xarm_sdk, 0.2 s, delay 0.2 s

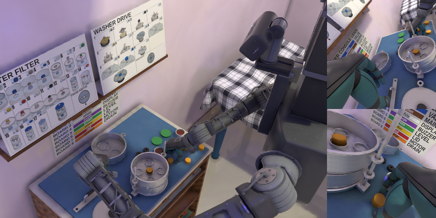R 446 -138 35, 3 13 -99, 100 -5 2, 23, tips 15 21 125, 15 73 126, 6 43 74, -10 40 66. L 602 211 247, 0 0 -100, -29 96 0, 26, tips 15 -26 124, 21 -67 126, 4 -67 125, -13 -68 121. Base. Camera 156 933 1390, 23 -69 -68, -93 -37 7
right.set_servo_cartesian([445.7, -137.8, 34.5, 178.9, -7.8, 87.1])
right.set_gripper_position(202)
right.move_thumb(14.8, 20.5, 124.6)
right.move_index(14.8, 73.4, 125.8)
right.move_middle(6.4, 43.3, 74.2)
right.move_ring(-10.1, 40.4, 65.6)
left.set_servo_cartesian([602.1, 211.5, 246.7, -180.0, 0.1, -163.2])
left.set_gripper_position(232)
left.move_thumb(14.9, -26.2, 124.0)
left.move_index(21.2, -67.4, 125.6)
left.move_middle(4.0, -67.4, 124.9)
left.move_ring(-12.8, -68.3, 121.3)
base.move(0.0, 0.0, 0.0)

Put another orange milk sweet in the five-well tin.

right.set_servo_cartesian([446.2, -138.6, 33.3, 178.8, -7.8, 87.1])
right.set_gripper_position(134)
right.move_thumb(14.8, 25.5, 124.5)
right.move_index(14.8, 66.4, 125.8)
right.move_middle(6.4, 43.8, 73.6)
right.move_ring(-10.1, 40.4, 65.8)
left.set_servo_cartesian([602.3, 211.6, 246.6, -179.9, 0.1, -163.2])
left.set_gripper_position(235)
left.move_thumb(14.8, -26.3, 124.0)
left.move_middle(3.2, -67.9, 124.8)
base.move(0.0, -0.1, 0.0)
